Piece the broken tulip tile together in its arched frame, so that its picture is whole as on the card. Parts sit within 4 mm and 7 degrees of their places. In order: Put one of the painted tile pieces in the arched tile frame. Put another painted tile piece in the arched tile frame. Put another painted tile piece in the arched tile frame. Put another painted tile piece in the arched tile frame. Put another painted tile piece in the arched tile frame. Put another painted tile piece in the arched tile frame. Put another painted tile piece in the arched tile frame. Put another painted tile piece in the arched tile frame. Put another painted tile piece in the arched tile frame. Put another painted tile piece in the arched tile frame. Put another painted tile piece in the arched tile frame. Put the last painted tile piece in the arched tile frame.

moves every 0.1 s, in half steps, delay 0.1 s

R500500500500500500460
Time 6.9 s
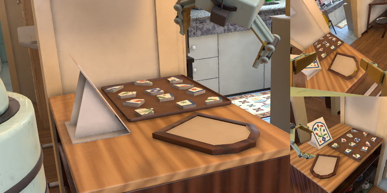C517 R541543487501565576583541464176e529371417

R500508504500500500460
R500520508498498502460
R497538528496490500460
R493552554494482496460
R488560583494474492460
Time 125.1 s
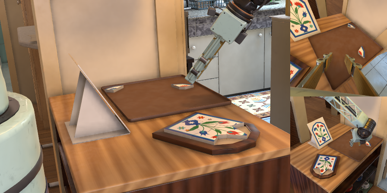C517 R535583586444580523538501592056e526445490

R480514627506516500500
R482520623506516502500
R483526611506514502500
R488528591506512502500
R493530560
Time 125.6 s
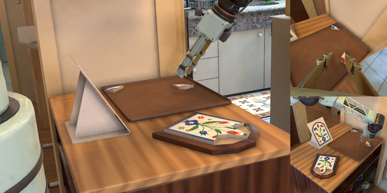C517 R530586617447581526548502588056e518473502

R497528530508506502500
R501518512
R502510506
hold
hold
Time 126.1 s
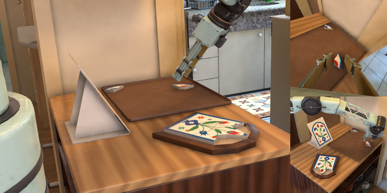C517 R529592626447579530550501586056e516486504

hold
R502510500
R502520500502502498500
R502526502
R502522502
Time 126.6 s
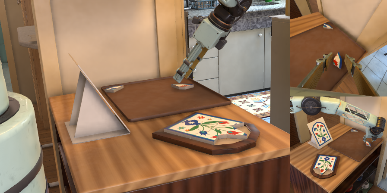C517 R529594626448579531551500586056e517486504

R502520502
R500512502
R500504500
R500504500
hold
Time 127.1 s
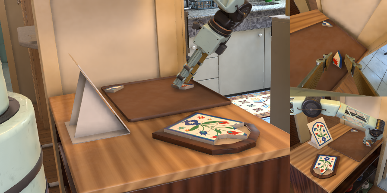C517 R529598626448579532552499586056e517489504

R502502500500502500469
hold
R500500500
hold
hold
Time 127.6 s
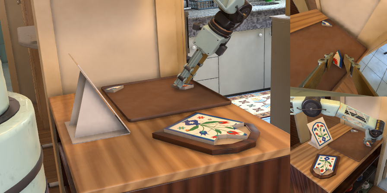C517 R529599626448579533552499585042e517489504

R500498500
R500496500
R500484500
R500472494500498500500
R503464470500494500500
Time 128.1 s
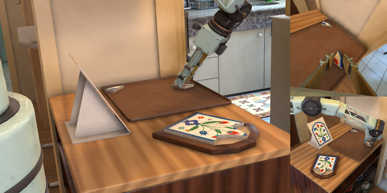C517 R529597626448579533552499585039e517487504

R505468446498492500500
R507476446498492500500
R506488460496490500500
R501498480
hold
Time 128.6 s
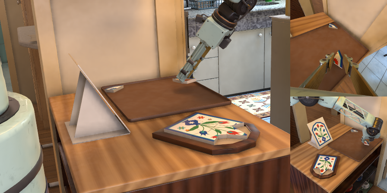C517 R531590616447579531548498588039e520470501

hold
hold
R499496486500496500500
R500494468500492500500
R505492444500486500500
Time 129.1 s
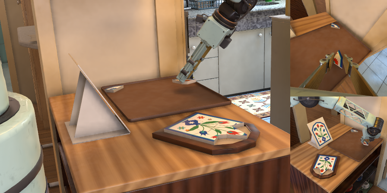C517 R530591614446579528545499589039e520471501

R508492422498476500500
R511488401496464500500
R513490387496454500500
R512492383494444500500
R512494385494438500500
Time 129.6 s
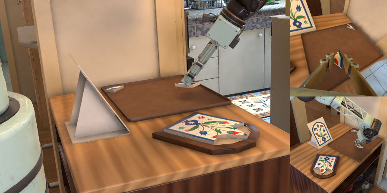C517 R533588592442580516523497597039e525459495

R511498391492434500500
R509498397492432500500
R509498403492432500500
R508498408492430500500
R508500414494430498500
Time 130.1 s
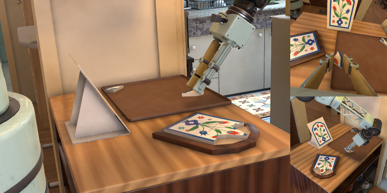C517 R536587564443580482467497594039e525460495

R508500418494430498500
R508500422494428496500
R506500426496428496500
R507498428496428494500
R507498432496430494500
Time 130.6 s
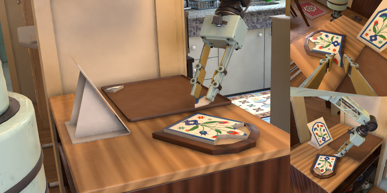C517 R538587542464580452418497557039e517453499

R507498436496430494500
R505498436498428496500
R505498438498428496500
R505496440498430496500
R505498444500430496500
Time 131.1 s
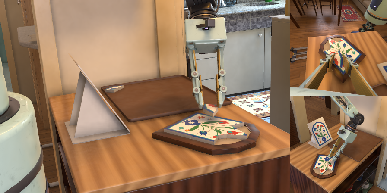C517 R540587523501580440400499497039e502435501

R505498444500430496500
R503498446500432498500
R503498448498434498500
R504498452498438498500
R504500456500442500500
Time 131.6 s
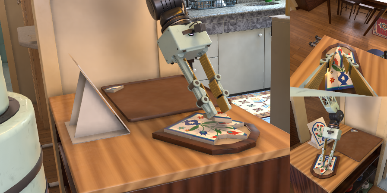C517 R541588507538580453422500438039e489415497

R504500462500448500500
R502502466498454500500
R500502468498458500500
R502502468498462500500
R503502470500462500500
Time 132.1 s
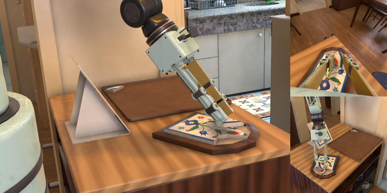C517 R542588497556579476460500409039e485406493

R503502472500462500500
R503502470500462500500
R503504474500464500500
R501506476500468500500
R501508484500478500500
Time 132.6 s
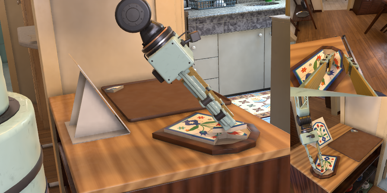C517 R543589489561579497494501400039e490404489

R500510492500488500500
R500508496
R502506500498500500500
hold
hold
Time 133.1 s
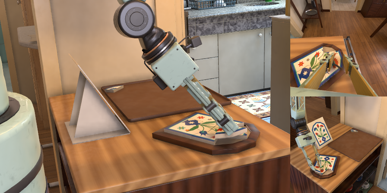C517 R543591487561579503505500400039e494406489

hold
hold
hold
R498506496508502502500
R498514494518502501500
R498514492520502501500
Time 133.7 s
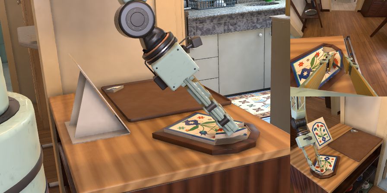C517 R543591487561579504504502400039e494406489

R498512496518500501500
R498508500
hold
R498500502
R500500504
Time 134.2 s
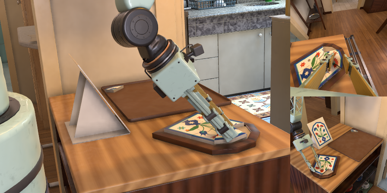C517 R542594486560579513504514401039e499411489

R500504504
R500506500
R498506498502500500500
R498504498
hold
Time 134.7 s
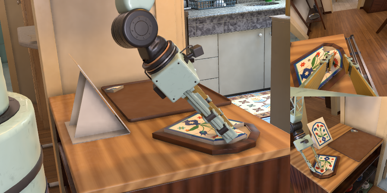C517 R542595486560579513504514401039e499412490

R500502498
hold
hold
hold
R498500500498500500515
R498500500498500500508
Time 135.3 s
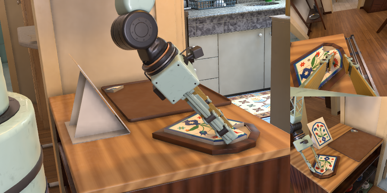C517 R542595486560579514504515401039e499412490

hold
hold
R500498500
R500488500
R496474506500498500500
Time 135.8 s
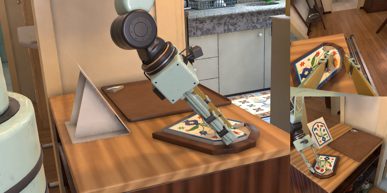C517 R542595486560579513504514401048e499412490

R483466531500494500500
R467466562498490500504
R452472588496484500500
R445476603496482500500
R441482611498480500500
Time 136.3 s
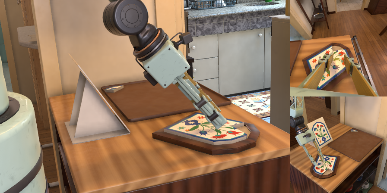C517 R535588498559579517511513401048e488403490

R439486613498478500500
R441488611498478502500
R441490609500478502500
R441492611500478502500
R439496611500478500503
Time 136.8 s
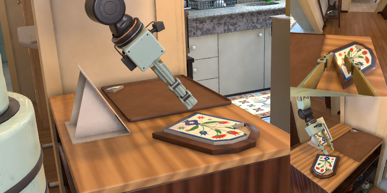C517 R519584528556579524529509405052e469400494

R441496611500478500503
R441496611500478500503
R441496611500476500497
R441498611500476500500
R441500611500478500500
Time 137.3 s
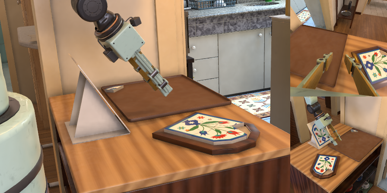C517 R501583560551580533548505413051e452403499

R441500611502478500500
R441502613502476500500
R443500613502476500500
R441504611500476500500
R441504611502478500500
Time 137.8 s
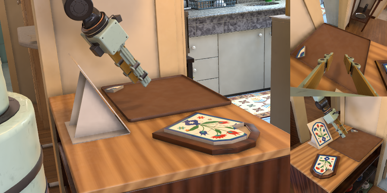C517 R484584590545580540564502423049e442411505

R443506613502478500500
R443508613502476500500
R445510611502476498500
R445514607504478498500
R451518598504480500500
